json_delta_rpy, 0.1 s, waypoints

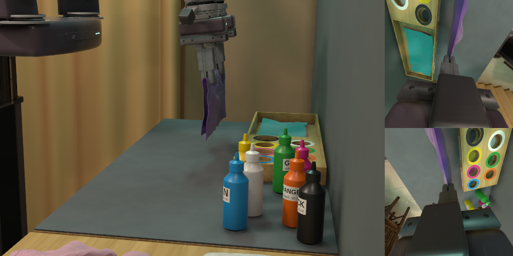R 505 -244 184, 12 0 -99, 99 0 12, 2. L 506 -86 185, 12 0 -99, -99 -1 -12, 2. Base. Camera 685 -1444 337, -17 96 -21, 98 18 1

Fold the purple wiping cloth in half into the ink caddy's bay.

{"right": {"position": {"x": 0.9, "y": 6.3, "z": 0.0}, "rotation": {"roll": -0.1, "pitch": 0.0, "yaw": 0.0}, "grip": 0.05}, "left": {"position": {"x": 0.9, "y": 6.3, "z": 0.0}, "rotation": {"roll": -0.3, "pitch": 0.8, "yaw": 0.0}, "grip": 0.05}, "base": {"forward": 0.1, "left": 0.7, "turn_left": 0.0}}
